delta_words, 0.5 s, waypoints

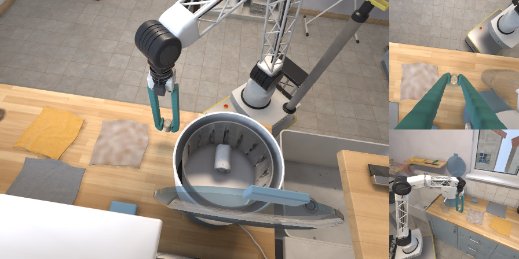R -72 805 455, 0 100 0, 99 0 -14, 33. Camera 913, 5 88 47, 100 -5 0

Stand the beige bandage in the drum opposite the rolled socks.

R right 23 up 196 near 28 tipnear 1 tipleft 1 close 5
